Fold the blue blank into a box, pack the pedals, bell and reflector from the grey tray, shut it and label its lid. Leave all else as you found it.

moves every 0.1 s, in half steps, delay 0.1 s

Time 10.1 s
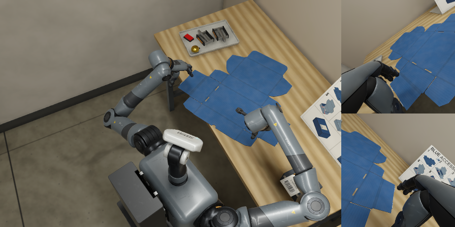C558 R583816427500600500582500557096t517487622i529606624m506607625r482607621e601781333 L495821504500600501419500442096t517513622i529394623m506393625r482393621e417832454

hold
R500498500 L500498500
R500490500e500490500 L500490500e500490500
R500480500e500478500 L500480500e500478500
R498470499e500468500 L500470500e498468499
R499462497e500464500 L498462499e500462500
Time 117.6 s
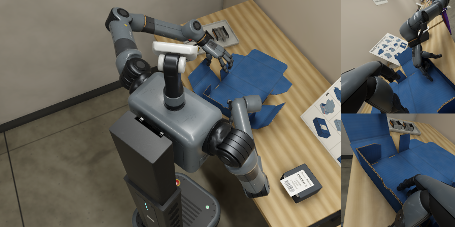C558 R556849466465592482522527594075t517482618i529603624m506544575r487540567e563806363 L540812517521598497417519552087t517504624i528404626m506397625r482398621e434735512

L552536569536510508500i500498498m500504500r500504500
L551536566536510508500m500504500r500504500
L543552555535508503500m500505500r500504500
L533574536532504495500t500498499i500501499m500505500r500504500
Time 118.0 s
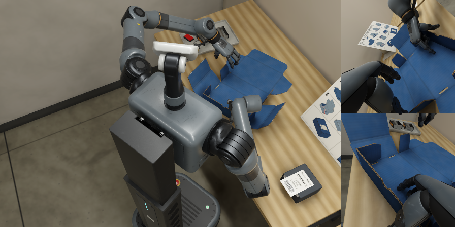C558 R556849466465592482522527594075t517482618i529603624m506544575r487540567e563806362 L550819532516596521421499561084t517504624i528404625m506402625r483403621e450737515

L518584517525502491500t500496500i500504500m500505500r500504500
L509580505516500491500t500495500i500505500m500505500r500504500
L504572502t500495500i500505500m500505500r500504500
Rt499501500 L502562501t500496500i500504500m500505500r500504500
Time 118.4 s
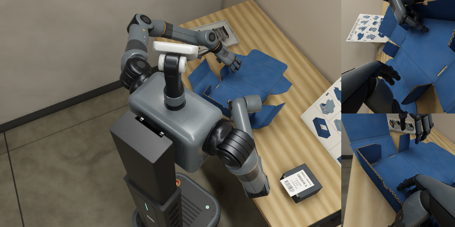C558 R556849466465592482522527594075t517482618i529603624m506544575r487540567e563806362 L554836536521591536421494561075t517500624i528408625m506408625r483408621e454746514

L502544501t500496500i500505500m500505500r500505500
Lt500496500i500505500m500505500r500505500
Lt500496500i500505500m500505500r500505500
Lt500496500i500505500m500505500r500505500
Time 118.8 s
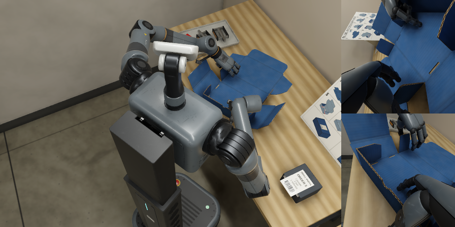C558 R556849466465592482522527594075t516482618i529604624m506544575r487540567e563806362 L554842536521591536421494561065t517495624i527413625m506414625r484414621e456753513

Lt500496500i500505500m500505500r500505500
Lt500496500i500505500m500505500r500505500
Lt500496500i500505500m500505500r500505500
Lt500496500i500505500m500505500r500505500
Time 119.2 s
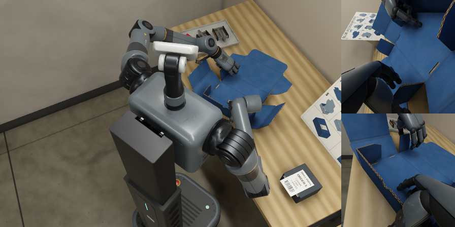C558 R556849466465592482522527594075t516483618i529603624m506544575r487540567e563806362 L554842536521591536421494561054t517491624i527419625m506420625r484419621e455753513

Lt500496500i500505500m500505500r500505500
L504502502t500496500i500505500m500505500r500505500
Lt500496500i500505500m500505500r500505500
Lt500495500i500505500m500506500r500505500
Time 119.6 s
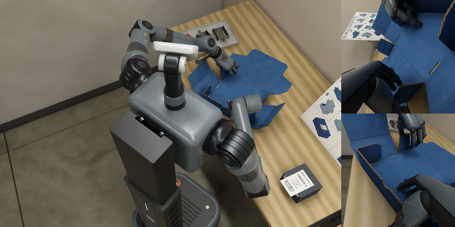C558 R556849466465592482522527594075t516483618i529604624m506544575r487540567e563806362 L554842536521591536421494561044t517486624i526425625m506426625r485425621e456753513

Lt500495500i500505500m500506500r500505500
Rt500500501 Lt500495500i500505500m500506500r500505500
Lt500495500i499505500m500506500r500505500
Lt500495500i499505500m500506500r500505500
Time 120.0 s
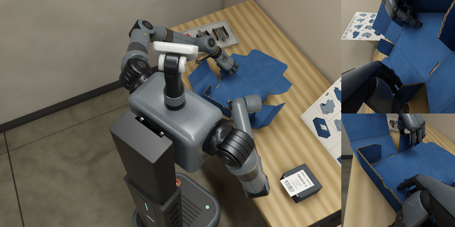C558 R556849466465592482522527594074t516483619i529603624m506544575r487540567e563806362 L554842536521591536421494561032t517481624i525431625m506433625r485431621e456753513

Lt500495500i499505500m500506500r500505500
L502502501t500495500i499506500m500506500r500505500
Rt500501500 Lt500494500i499506500m500506500r500506500
Rt500501500 L504502502t500494500i499506500m500506500r500506500
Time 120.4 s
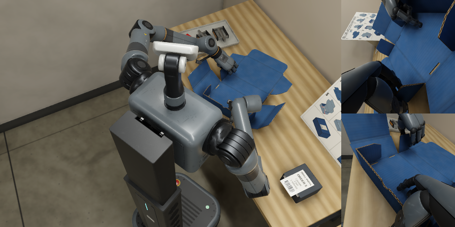C558 R556849466465592482522527594075t516482619i529603624m506544575r487540567e563806362 L554842535521591536421494561019t517475624i525438625m506440625r486437621e456753513

Lt500494500i499506500m500506500r501506500
Lt500494500i499506500m500506500r501506500
Lt500494500i499506500r501506500
Lt500494499i500505499
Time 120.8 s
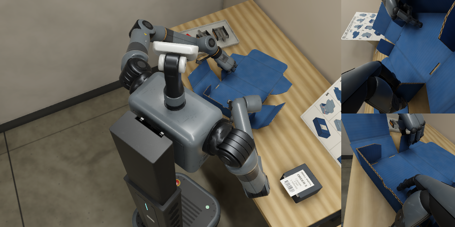C558 R556849466465592482522527594075t516482619i529604624m506544575r487540567e563806362 L554842535521591536421494561006t517468624i524445625m506448625r487445621e456753513

Lt500494499
Lt500493498i500505498m500503498r500505500
L499498497t501484495i499509497m500506497
L489486483t503476490i499514494m500509495
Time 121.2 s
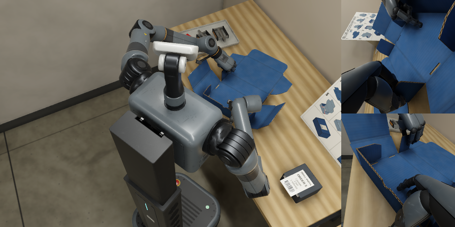C558 R556849466465592482522527594075t516482619i529604624m506544575r487540567e563806362 L554842535521591536421494561000t517465624i524448624m506449625r487450622e456753513

L480476469503500499500t503475489i499514493m500509495
L474478459504500497500i499515493m500510495r500504498
L472484455506500494500r500504498
L471490453509500491500t504476490
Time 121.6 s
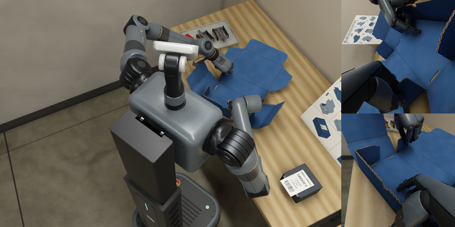C558 R555849466465592482521527594073t516482619i528600625m506544575r487540567e563806362 L550839529523589539421494561000t516463623i524449624m506450624r487453621e450748514

L470498450512500491500t504475490r500502499
L469508447513500489500
R505532487t501501500 L469522447513500489500
L466536450512500491500
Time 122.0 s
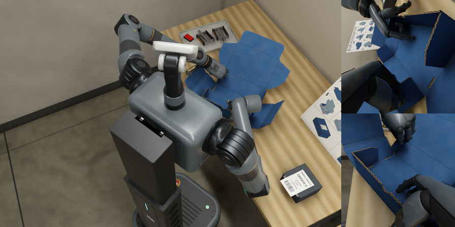C558 R555849466464592482521527594072t516482619i528596626m506544575r487540567e563806363 L544837521531582549420494560000t515464623i524450624m506451624r488454620e442745513

L470544459508500493500
Rt500500501 L481538476
R506534489
hold
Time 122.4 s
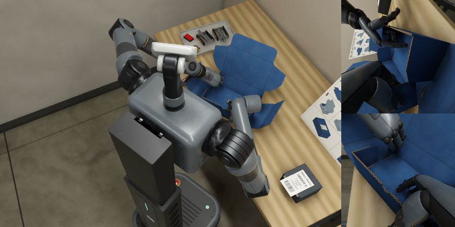C558 R555849465464592481521527594072t517482619i528598625m506544575r487540567e564806363 L539840514536576555420495559000t514464623i524449625m506451624r487453621e436749511

hold
Rt499501500
hold
hold
hold
